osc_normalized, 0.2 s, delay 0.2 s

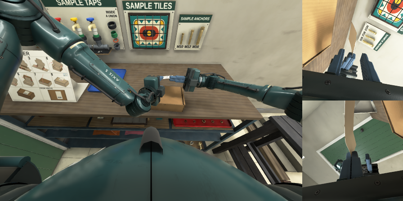R 517 -105 995, 3 100 9, -33 9 -94, 0. L 474 -44 1003, 87 -40 -30, 35 7 93, 36. Base. Head 0 50. Camera 106 0 1311, 64 0 -77, 0 -100 0

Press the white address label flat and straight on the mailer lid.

[0.000, 0.000, 0.000, 0.000, 0.000, 0.000, 1.00, 0.099, -0.038, -0.025, 0.000, 0.000, 0.000, 0.34, 0.000, 0.000, 0.000, 0.000, 0.000]
